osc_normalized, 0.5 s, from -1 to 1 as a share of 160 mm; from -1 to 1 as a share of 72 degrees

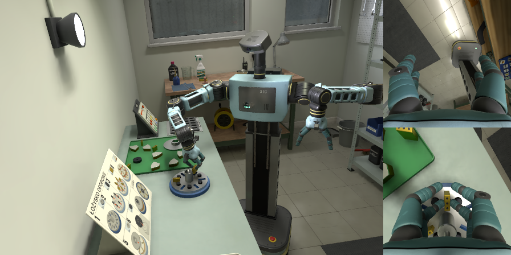R 455 -228 78, -36 4 -93, 7 100 1, 15, tips 19 -16 131, 19 15 131, -19 12 129, -19 -11 129. L 331 301 208, 0 0 -100, 0 -100 0, 112, tips 19 66 131, 19 -66 131, -19 -66 131, -19 66 131. Base. Camera 1500 288 783, -82 -41 -40, -41 91 -8

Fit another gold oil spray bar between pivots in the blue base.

[0.003, -0.012, -0.023, 0.003, 0.007, 0.000, 0.74, 0.000, 0.000, 0.000, 0.000, 0.000, 0.000, 0.000, 0.000, 0.000, 0.000, 0.000, 0.000, 0.000, 0.000, 0.000, 0.000, 0.000, 0.000, -1.00, 0.000, 0.000, 0.000, 0.000, 0.000, 0.000, 0.000, 0.000, 0.000, 0.000, 0.000, 0.000, 0.000, 0.000, 0.000]
